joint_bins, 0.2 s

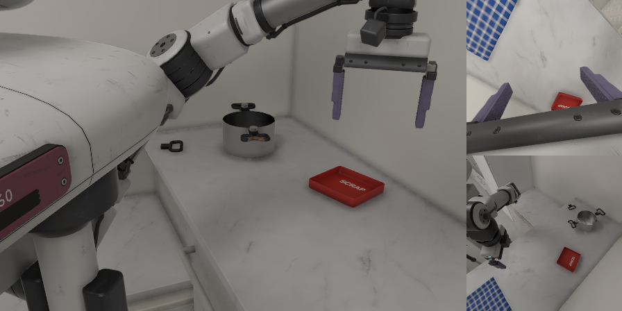R joints 9 123 71 73 61 115 86, 535 -397 298, 0 0 -100, 0 100 0, 110. Torso joints 444. Base. Camera -166 -393 518, 87 28 -40, 31 -95 0

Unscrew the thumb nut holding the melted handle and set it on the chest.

128 128 128 128 128 128 128 255 128 132 130 128
